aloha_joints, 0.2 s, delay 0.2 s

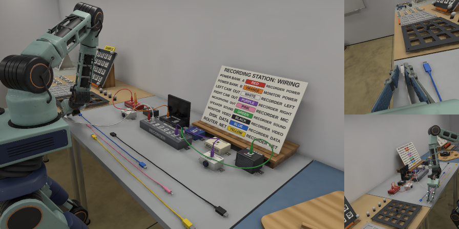R joints -30 58 17 125 134 46 -14, 255 484 30, -5 83 -56, 100 8 2, 19. Torso joints 370. Base. Camera -103 -822 533, 61 70 -37, 76 -64 3
[-0.526, 1.015, 0.289, 2.175, 2.337, 0.805, -0.252, 0.14, 0.370, 0.000, 0.000, 0.000]

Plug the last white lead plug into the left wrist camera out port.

[-0.535, 1.037, 0.285, 2.162, 2.346, 0.813, -0.265, 0.14, 0.370, 0.000, 0.000, 0.000]
